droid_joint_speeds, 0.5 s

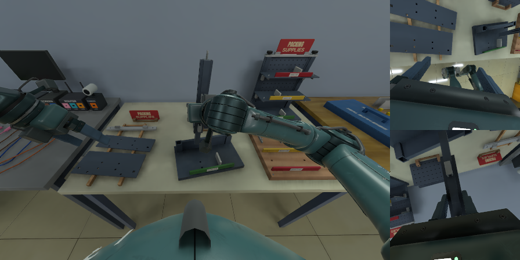R joints 70 23 -67 126 25 -99 -106, 480 -20 229, 83 17 -53, -15 99 8, 33. L joints 90 88 -72 127 106 -80 31, 365 294 209, 25 -34 -91, -21 -93 29, 110. Torso joints 329. Base. Head 0 42. Camera 113 0 476, 74 0 -67, 0 -100 0

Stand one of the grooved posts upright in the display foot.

[0.03, -0.17, -0.16, -0.17, -0.14, 0.06, -0.05, 1.00, 0.00, 0.00, 0.00, 0.00, 0.00, 0.00, 0.00, 0.00, 0.000, 0.000, 0.000, 0.000, 0.00, 0.00]
